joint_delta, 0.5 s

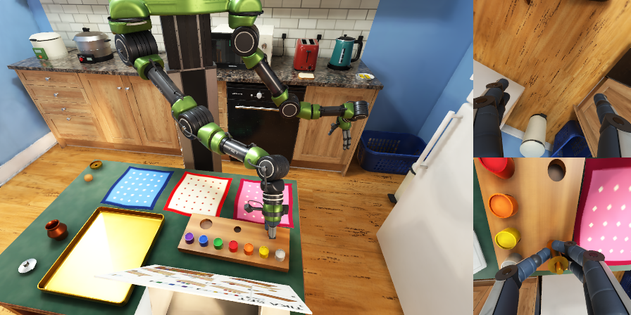R joints -28 52 43 -26 -70 -126, 720 87 864, -6 8 -100, -93 36 8, 3, tips 0 -10 144, 12 8 146, -12 12 147. L joints 65 31 64 -38 -110 -74, 253 740 772, 0 0 -100, -100 0 0, 126, tips 0 75 145, 12 -74 147, -12 -74 147. Torso joints 561. Base. Camera 1105 -160 1534, -74 25 -63, 32 95 0

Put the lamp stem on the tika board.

R501502490499507503497t500499500i500499500m500499500 L500500499500500501500 B500500500
